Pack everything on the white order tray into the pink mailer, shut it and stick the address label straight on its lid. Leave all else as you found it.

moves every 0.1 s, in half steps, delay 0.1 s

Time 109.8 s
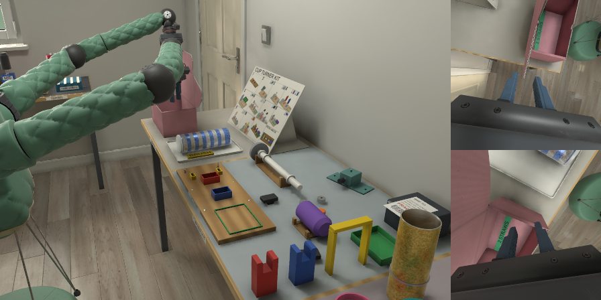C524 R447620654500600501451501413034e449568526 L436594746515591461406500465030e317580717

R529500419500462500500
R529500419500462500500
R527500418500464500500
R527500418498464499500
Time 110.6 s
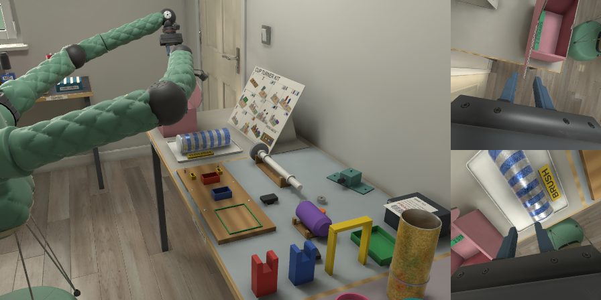C524 R461621619500600501506501400034e459573491 L436594747515591461406500465030e317580717

R531504420500464500500
R538530433500474500500
R546554451498482499500
R543558471
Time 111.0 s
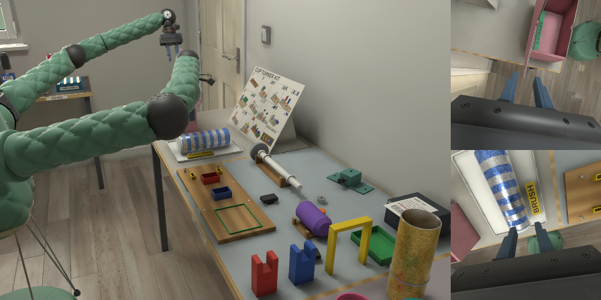C524 R468624603500600501531501405034e462577476 L436593746515591462406500465030e317580717

R529542485500498500500
R514522492
hold
hold
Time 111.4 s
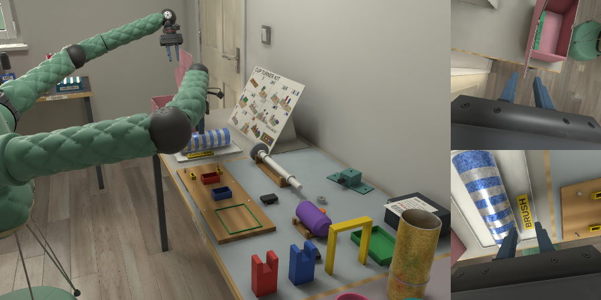C524 R475635599500600500535500406034e463584472 L436594747514591461406500465030e317580717

hold
R499498497500522500540e499496513
R499498497500548500540
R498496499500570500540
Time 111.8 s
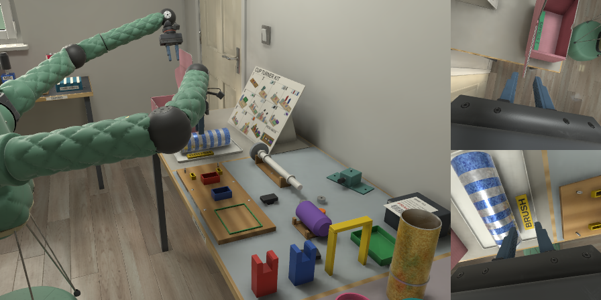C524 R475635599500600500528500404034e463583472 L436594746515591461406500465030e317580717

R498496499500588500540
R499496497500596500540
R499498497500600500536e498490512
R499498497500600500500
